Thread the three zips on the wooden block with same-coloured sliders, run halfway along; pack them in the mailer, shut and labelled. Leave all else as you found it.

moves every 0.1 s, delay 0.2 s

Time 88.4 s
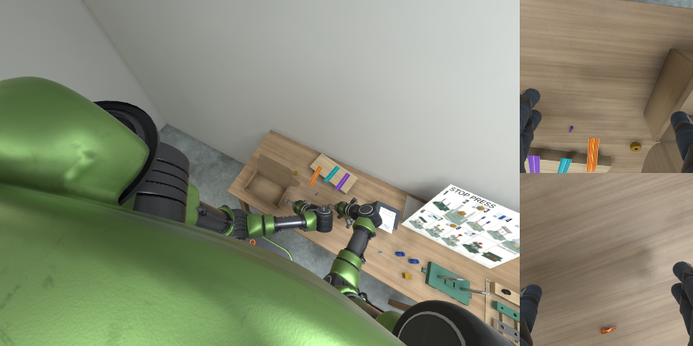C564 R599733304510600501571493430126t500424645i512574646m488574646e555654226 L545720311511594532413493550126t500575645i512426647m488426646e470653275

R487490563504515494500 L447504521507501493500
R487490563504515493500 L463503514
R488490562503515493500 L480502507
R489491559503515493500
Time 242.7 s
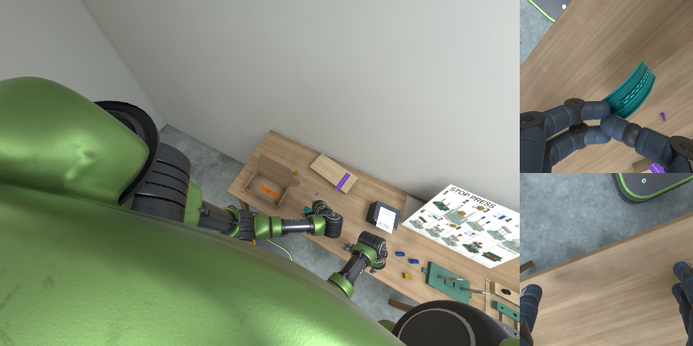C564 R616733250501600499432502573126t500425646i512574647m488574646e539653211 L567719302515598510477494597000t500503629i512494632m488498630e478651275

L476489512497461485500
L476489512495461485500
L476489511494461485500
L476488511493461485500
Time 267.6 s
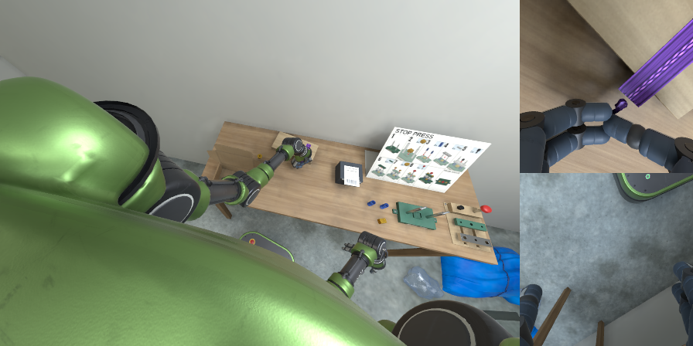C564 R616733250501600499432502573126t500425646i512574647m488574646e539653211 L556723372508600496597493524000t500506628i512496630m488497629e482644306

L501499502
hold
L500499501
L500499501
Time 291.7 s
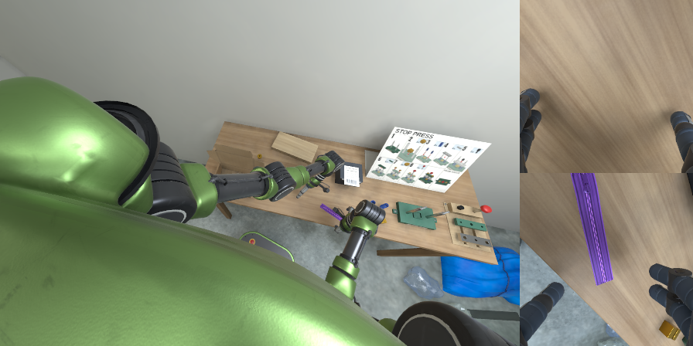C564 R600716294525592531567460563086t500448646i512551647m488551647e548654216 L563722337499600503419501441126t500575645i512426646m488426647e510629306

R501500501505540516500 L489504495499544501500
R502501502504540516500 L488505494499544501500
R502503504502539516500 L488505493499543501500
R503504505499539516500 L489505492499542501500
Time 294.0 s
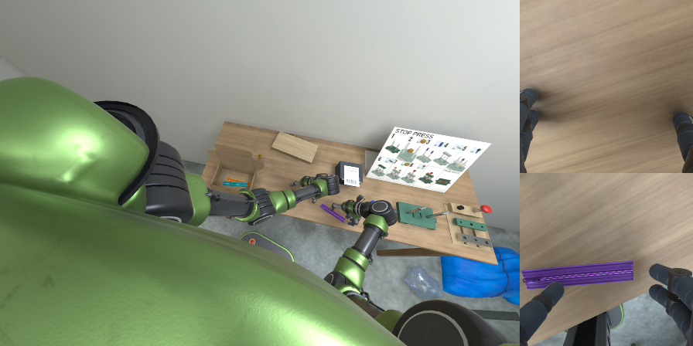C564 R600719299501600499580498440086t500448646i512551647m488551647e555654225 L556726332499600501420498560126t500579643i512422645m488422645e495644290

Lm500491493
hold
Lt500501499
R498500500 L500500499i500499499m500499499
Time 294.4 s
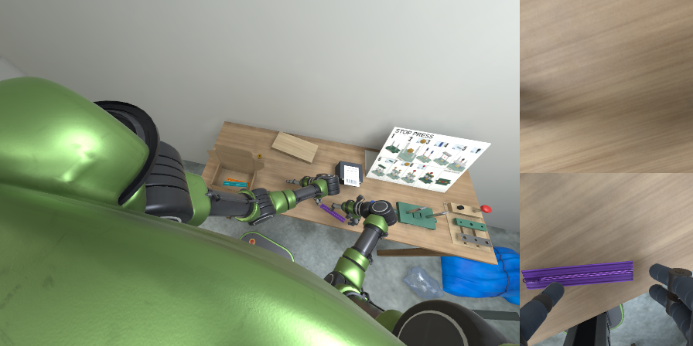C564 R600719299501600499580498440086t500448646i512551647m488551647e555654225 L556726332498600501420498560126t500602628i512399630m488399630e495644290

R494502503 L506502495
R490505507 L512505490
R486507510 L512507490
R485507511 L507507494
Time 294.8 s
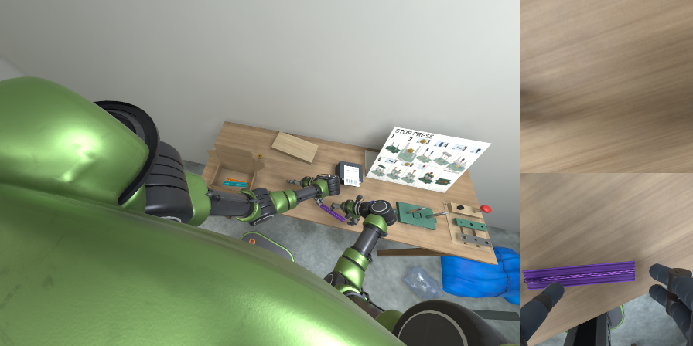C564 R599720300501600499580498440086t500448646i512551647m488551647e555654225 L557726331499600501420498560126t500603627i512398629m488398629e495643290

R486506509 L502507497
R488504507 L500507499
R492502504 L499507499
L499506500
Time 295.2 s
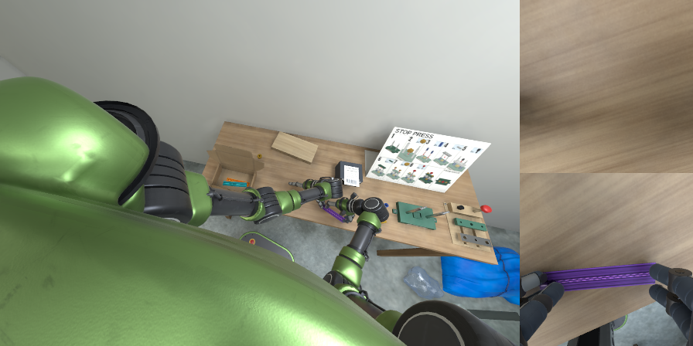C564 R594722303501600499580498440086t500448646i512551647m488551647e555654226 L560729329498600501420498560126t500603627i512398629m488398629e499641290

L498505500
hold
L498503499m500501501
hold
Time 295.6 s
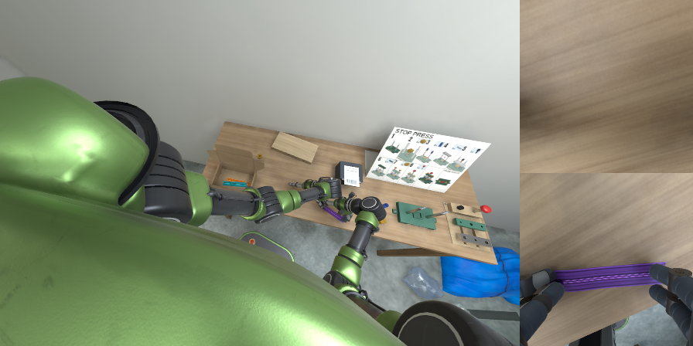C564 R594723304501600499580498440086t500448646i512551647m488551647e555654226 L561730329500600500420500560126t500603627i512397628m488397628e501640291

Li500501501m500502501
R499499500t500500499
R499500501 Lm500502502
R498501501500499500500 Li500502501
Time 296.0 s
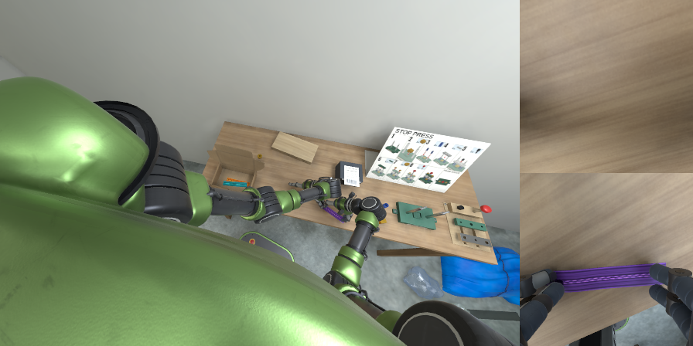C564 R593723304501600499580498440086t500448646i512551647m488551647e555654226 L561731329500600500420500560126t500603627i512397628m488397628e500641291

R498502502t500499500
R498503501 Li500502502
R498503500500499500500t500498500 Lm500503502
R499503500t500497500
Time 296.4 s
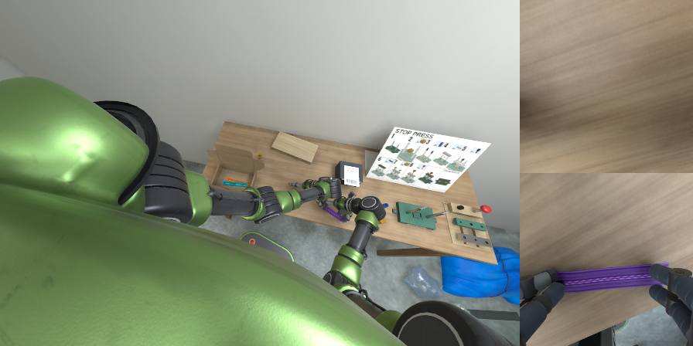C564 R593723305501600499580499440084t500449645i512551647m488551647e555654226 L561731329501600500420500560126t500603627i512397628m488397628e500641291

hold
R500502498t500496500
R502502497
R503502496t500496500 Li500502502
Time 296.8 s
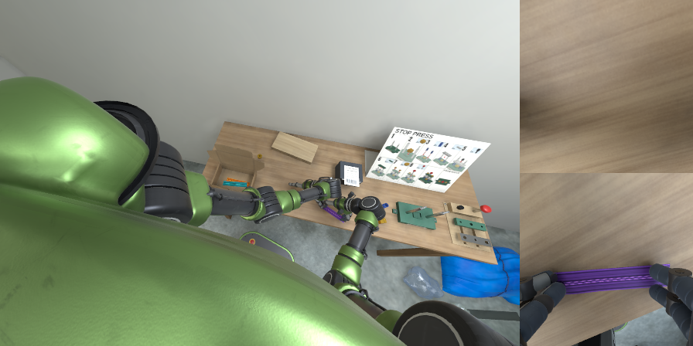C564 R593724305501600500581499441084t500450645i512551647m488551647e556654227 L561731329501600500420501560126t500603627i512397628m488398628e500641291

R505501495499500499500t500496500
R506501494
R506501494t500500501
Rt500502501 Li500503502
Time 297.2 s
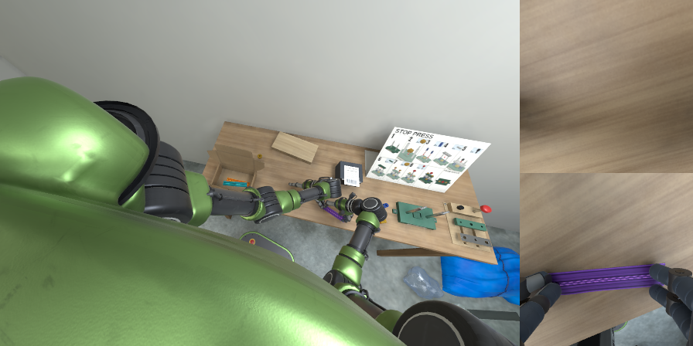C564 R595724304501600500581499441089t500445645i512551647m488551647e556654227 L561730329501600500420501560126t500603627i512397628m488398628e500641291

Rt500504501
Rt500506501 Li500504502m500503502
Rt500506501
Rt500506501
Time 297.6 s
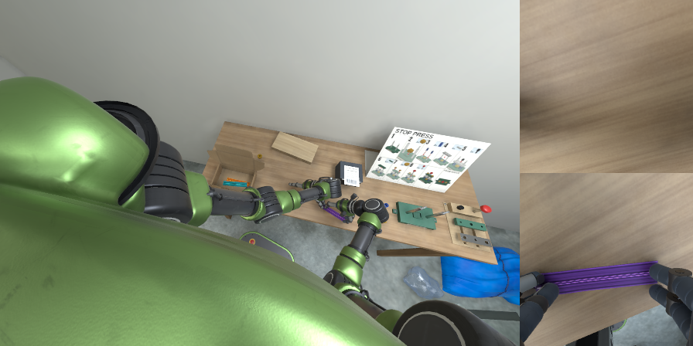C564 R596724303501600500581499441091t500443645i512551647m488551647e556654227 L561730329501600500420501560126t500603627i512397628m488398628e500641291

Rt500506500
Rt500506500 Li500501500m500501501
Rt500502500
Rt500499500
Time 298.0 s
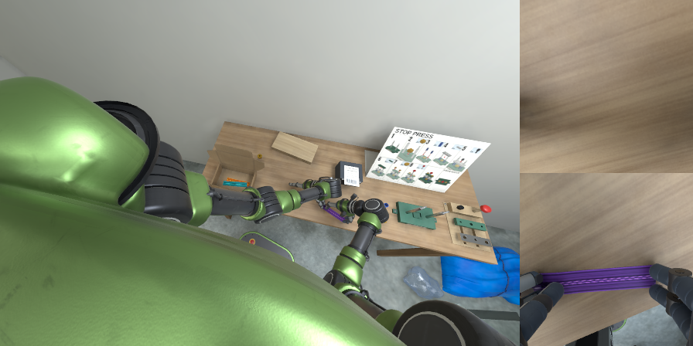C564 R596724303501600499581499441085t500449646i512551647m488551647e556654227 L561730329501600500420501560126t500603627i512399630m488399629e500641291

R498497501t500498500 Li500500499m500501501
R496495502t500498500 Lm500501500
R494494504 Li500499499
R493495505
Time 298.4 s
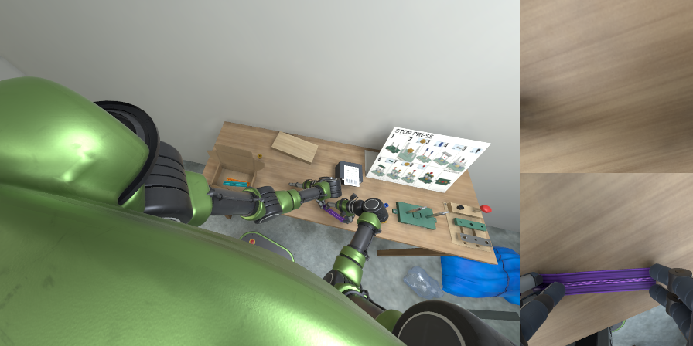C564 R596724303501600499581498441085t500449646i512551647m488551647e556654227 L561730329501600500420501560126t500603627i512399630m488398629e500641291

R492497505 Lm500499500
R491499505 Li500498498m500499499
R493501504 Lm500499499
R496502502
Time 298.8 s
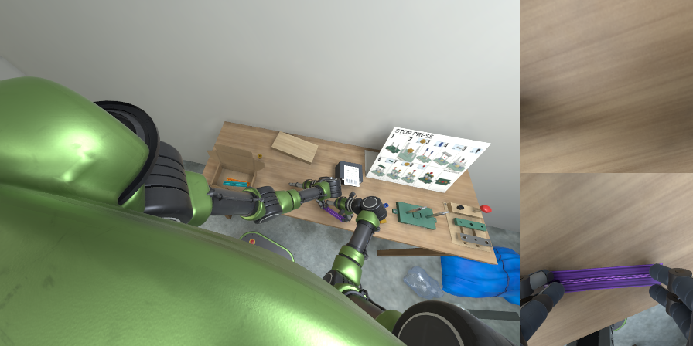C564 R594723304501600499581498441086t500448646i512551647m488551647e556654227 L561730329501600500420501560126t500603627i512398629m488398629e500641291

R497503501
R498504500t500497499
R498504500
Rt500495499
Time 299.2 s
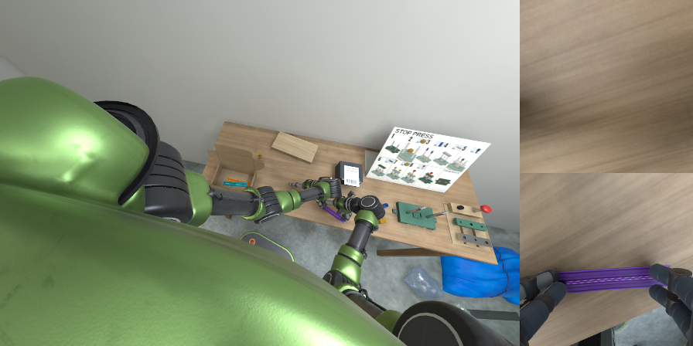C564 R593723305501600499580498441083t500451646i512551647m488551647e555654227 L561730329501600500420501560126t500603627i512398629m488398629e500641291

Rt500494500 Li500498498
hold
R500502499t500493500
R501502498t500493500
R502502497t500492500
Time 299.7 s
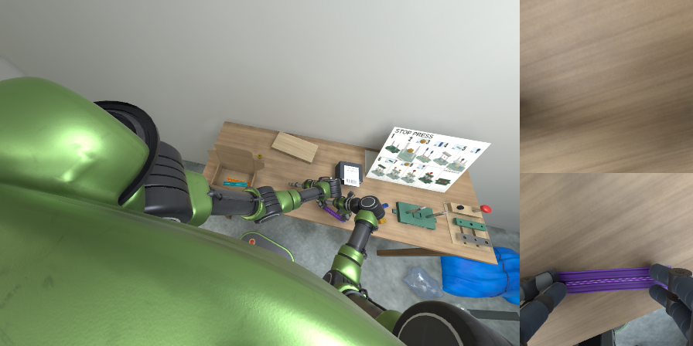C564 R593724305501600499581499441083t500451645i512551647m488551647e556654227 L561730329501600500420501560126t500603627i512398629m488398629e500641291

R502502496 Li500498498
R503502496
R504502495
R505501495
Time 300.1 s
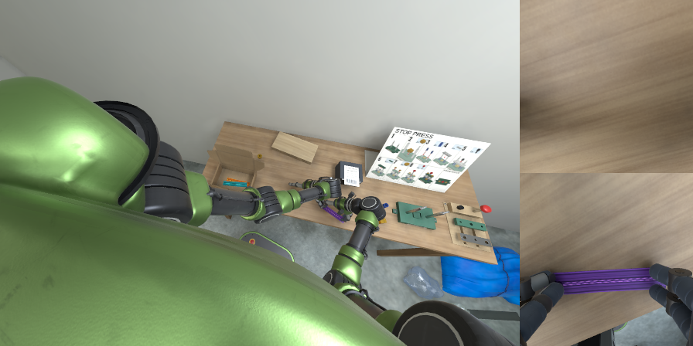C564 R594724305501600499581499441087t500447646i512551647m488551647e556654227 L561730329501600500420501560126t500603627i512398629m488398629e500641291

R505501495t500499500 Li500497498
R504500496t500501500 Lm500499500
Rt500504500
Rt500505500 Li500501501m500501501
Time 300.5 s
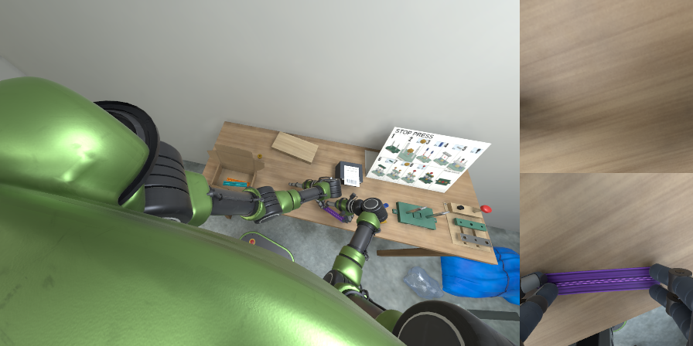C564 R596724303501600499581499441092t500442645i512551647m488551647e556654226 L561730329501600500420501560126t500603627i512397628m488398628e500641291

Rt500505500 Li500503502
Rt500505501 Li500504503m500505504
Rt500505501 Li500505503
Rt500505501 Li500504503m500505504
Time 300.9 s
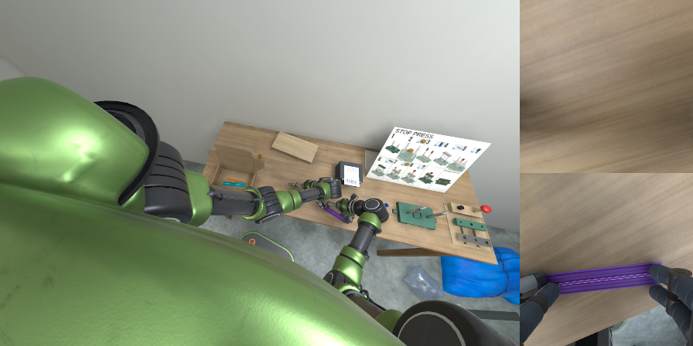C564 R596724302501600499581499441089t500444645i512551647m488551647e556654226 L560731329500600501420499560126t500603627i512394625m488394626e500640291

Li500504502m500505503
Rt500504500 Lm500504503
hold
Li500501500
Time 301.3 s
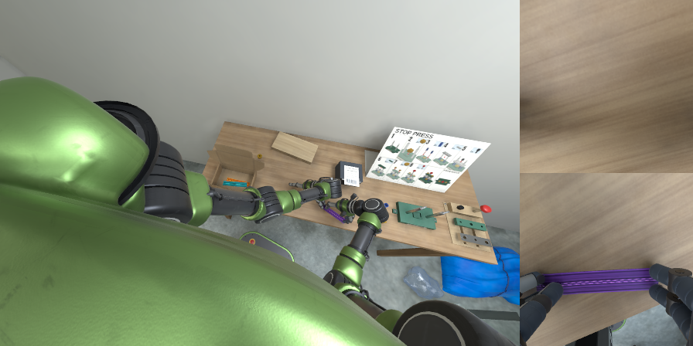C564 R596724303501600499581499441087t500447645i512551647m488551647e556654227 L561731329500600500420500560126t500603627i512397628m488397628e500640291

hold
R500501499 Li500500499
R502501498 Lm500501501
R504501497 Li500499499
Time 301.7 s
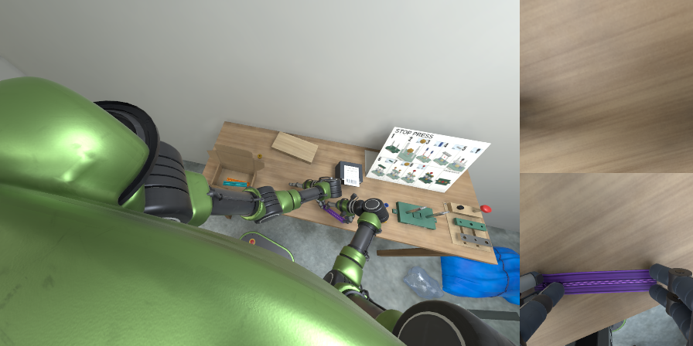C564 R596724303501600499581499441085t500448645i512551647m488551647e556654227 L561730329501600500420501560126t500603627i512399630m488399629e500641291

R506500496
R507500495t500502501 Li500499499m500501501
R509500493 Li500499499
R510501492 Lm500502501
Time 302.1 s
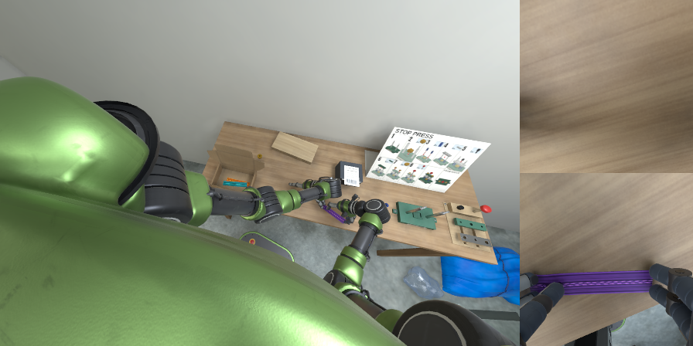C564 R597724302501600499581499441086t500448645i512551647m488551647e556654227 L561730329501600500420501560126t500603627i512398629m488398629e500641291

R511501491
R510501491
R510501492
R509501493t500504500
